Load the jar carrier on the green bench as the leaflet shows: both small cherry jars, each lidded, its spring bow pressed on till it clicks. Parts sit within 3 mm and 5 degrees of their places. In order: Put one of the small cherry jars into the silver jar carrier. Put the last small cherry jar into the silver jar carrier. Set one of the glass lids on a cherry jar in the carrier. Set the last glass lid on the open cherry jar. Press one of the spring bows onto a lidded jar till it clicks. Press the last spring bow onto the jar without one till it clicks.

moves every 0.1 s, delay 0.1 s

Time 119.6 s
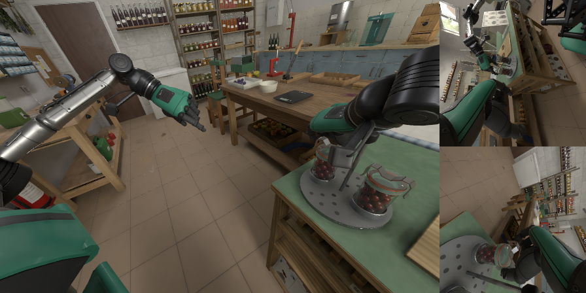C535 R562562327545586523454500589040t515509624i515584625m506545563r490543556l478541551e602507228 L471550355530587540420500561050t515497624i515410626m506456574r490460566l479461560e391534293

R500510499
R499509499
R500512499
R500515500
R501517500t508541490
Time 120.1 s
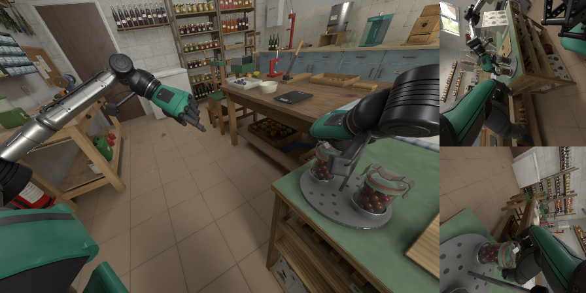C535 R563565328545586525454499589040t513509624i514584625m506545563r490543556l478541551e603509229 L471550355530587540420500561050t515497624i515410626m506456574r490460566l479461560e391534293

R501519500t506541490
hold
R502516500
R503508500
R503500500
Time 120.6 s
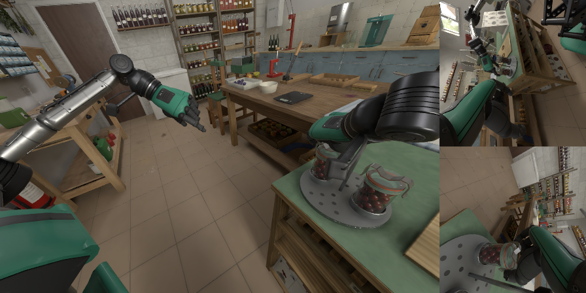C535 R563566328545586525454498589040t508509624i513584625m506545563r490543556l478541551e604509229 L471550355530587540420500561050t515497624i515410626m506456574r490460566l479461560e391534294

R502494500
R501490499
R500491499
Rt503542490i504460489
R499497499
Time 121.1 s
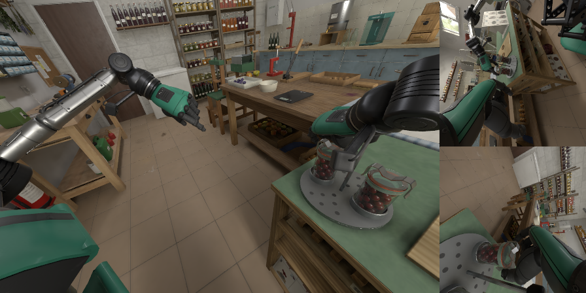C536 R563563327544586524454499589040t514509624i516583625m506545563r490543556l478541551e603508227 L471550355530587540420500561050t515497624i515410626m506456574r490460566l479461560e391533293

hold
Rt502540491i503461490
R500500500t501533494i502468493
R500503500t500528496i501473495
R500505500t500524497i501476496
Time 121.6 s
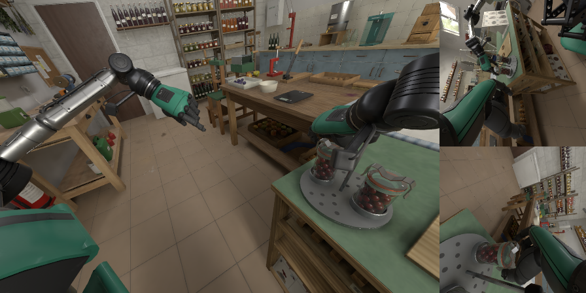C535 R563563327545586524454499589040t513509624i516584626m506545563r490543556l478541551e603508228 L471550355530587540420500561050t515497624i515410626m506456574r490460566l479461560e391533293

R499504501499501500500t500522498i501479497
R499502501t500520498i501481498
Rt500520498i501482498
R500500499t501519499i501484499
Rt501518499
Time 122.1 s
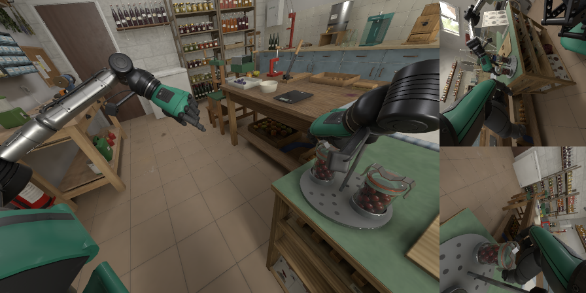C535 R563565328545587523455500589041t512508624i515584625m506545563r490543556l478541551e603508229 L471550355530587540420500561050t515497624i515410626m506456574r490460566l479461560e391534293

hold
Rt500509500i500491500
Rt500501500i500499500
Rt500499500i500501500
Rt500499500i500501500
Rt500498500i500502500
Rt500498500i500502500
Rt501496500i500505500m500499504r500499502l500499502
Rt502497500m500500506r500498506l501498505
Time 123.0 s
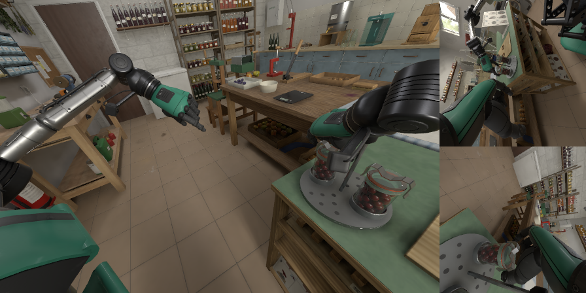C535 R563565328545587523455500589046t512504624i515587626m506545563r490543556l478541551e603508229 L471550355530587540420500561050t515497624i515410626m506456574r490460566l479461560e391534293

Rt502499500m500500506r500499504l500499504
Rt502500500m500500506r500497504
R498497499m500499505r500498504l500500502
R493491497m500499504
R487483494
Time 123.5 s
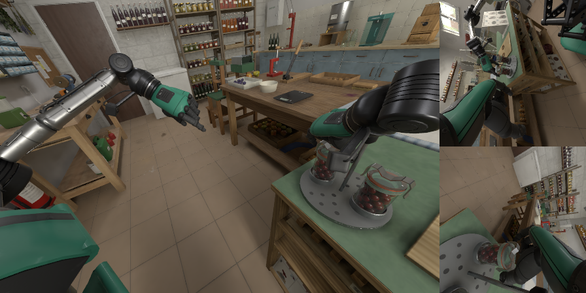C535 R563564328545587522455500589050t515502624i515591626m506544572r490540562l478540556e603508229 L471550355530587540420500561050t515497624i515410626m506456574r490460566l479461560e391534293

R481476491r500500502l500500502
R477471488e491482498
R473468486r500501501e488479498
R472467486r500501501l501500501
R474471487
